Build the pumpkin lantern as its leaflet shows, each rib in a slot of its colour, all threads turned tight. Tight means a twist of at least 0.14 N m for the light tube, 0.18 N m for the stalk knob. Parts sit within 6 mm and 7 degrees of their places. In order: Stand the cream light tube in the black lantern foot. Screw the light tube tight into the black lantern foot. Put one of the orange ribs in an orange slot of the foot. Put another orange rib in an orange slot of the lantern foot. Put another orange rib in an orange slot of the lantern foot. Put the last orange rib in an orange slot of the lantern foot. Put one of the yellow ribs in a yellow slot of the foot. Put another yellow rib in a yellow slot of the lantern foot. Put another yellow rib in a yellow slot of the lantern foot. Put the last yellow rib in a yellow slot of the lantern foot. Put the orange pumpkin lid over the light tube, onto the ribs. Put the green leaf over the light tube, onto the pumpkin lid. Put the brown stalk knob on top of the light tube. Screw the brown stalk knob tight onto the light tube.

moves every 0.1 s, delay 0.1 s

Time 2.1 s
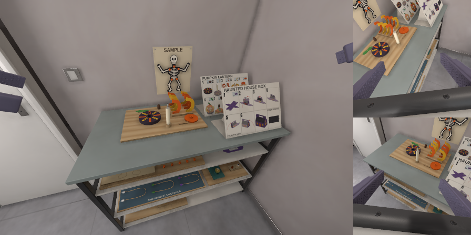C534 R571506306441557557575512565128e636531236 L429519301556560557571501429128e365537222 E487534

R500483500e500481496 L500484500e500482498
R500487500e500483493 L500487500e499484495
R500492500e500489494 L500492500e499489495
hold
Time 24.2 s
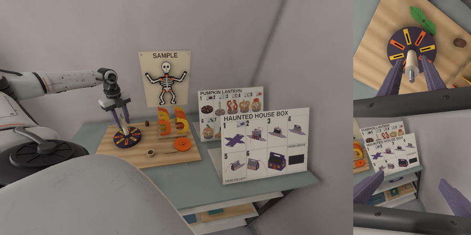C535 R604506205520557580594512468128e574530112 L427604377500600500563500577042e391527311 E547536

L500500500500500500460
L499500500500500500460
L500500500500500500468
hold
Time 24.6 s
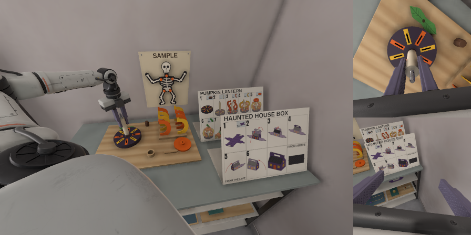C535 R604506205520557580594512468128e574530112 L427604377500600500564500577025e391527311 E547536

hold
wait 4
L500502500500524500500
L500503500500548500500e500503501
L500503500500557500500
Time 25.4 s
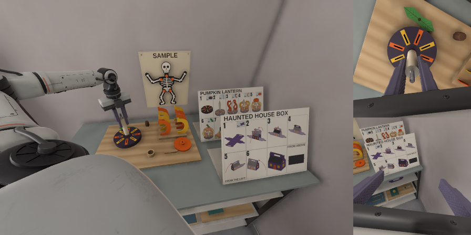C535 R604507205520557580594512468128e574530112 L426604377500600500586500551025e391527311 E547536

L500503500500558500500
L500503500500558500500e499505500
L500503500500558500500
L500503500500558500500
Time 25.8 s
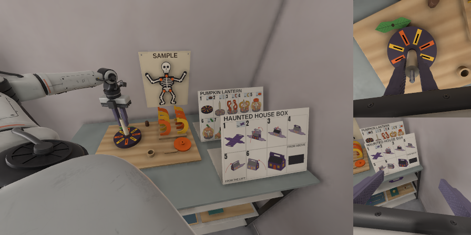C535 R604507205520557580594512468128e574530112 L427604377500600500595500469025e391528311 E547536

L500503500500558500500
L500503501500558500500
L500502501500558500500e499503499
L500502500500558500500
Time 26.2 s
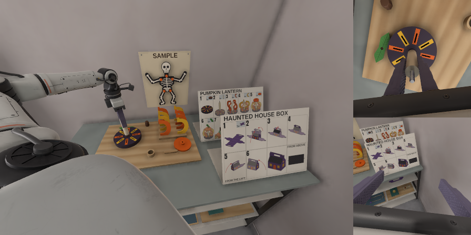C535 R604507205520557580594512468128e574530112 L427604377500600500548500412025e391528311 E547536

L500502501500558500500
L500502501500558500500
L500502501500558500500e499503499
L500502501500558500500
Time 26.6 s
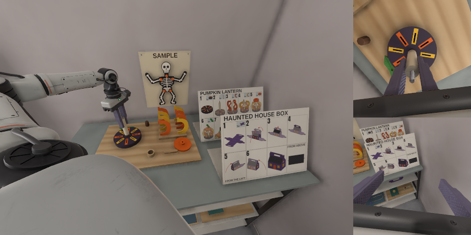C535 R604506205520557580594512468128e574530112 L426604377500600500455500411025e391529311 E547536

L500502501500558500500
L500502501500558500500
L500501501500558500500e499503499
L500501501500558500500
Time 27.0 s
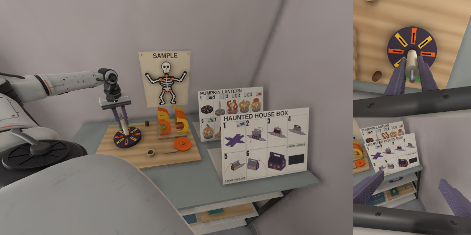C535 R604506205520557580594512468128e574530112 L426604377500600500403500476025e391530311 E547536

L500501501500554500500
L500501500500534500500
hold
L500501501500502500500
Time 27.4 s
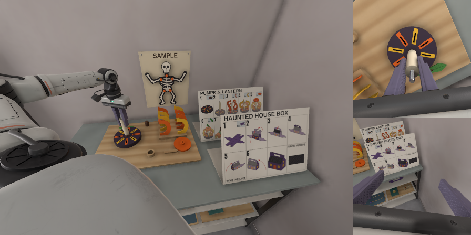C535 R604506205520557580594512468128e574530112 L427604377500600500404500527025e391530311 E547536

hold
hold
L500501501500500500513
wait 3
L500501500
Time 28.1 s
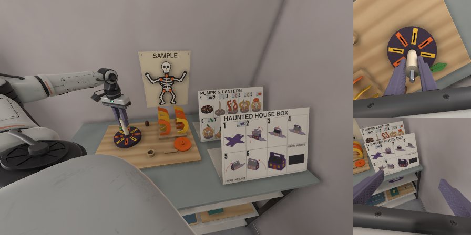C535 R604506205520557580594512468128e574530112 L427604377500600500404500527038e391530311 E547536

hold
L499500499500496500500
L500499500500476500500
L500499500500454500500e499501499
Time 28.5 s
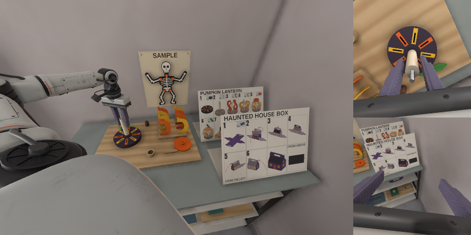C535 R604506205520557580594512468128e574530112 L426604377500600500402500521038e391530311 E547536

L500499500500443500500
L500500500500441500500
L500500500500442500500
L500500500500442500500e500501500
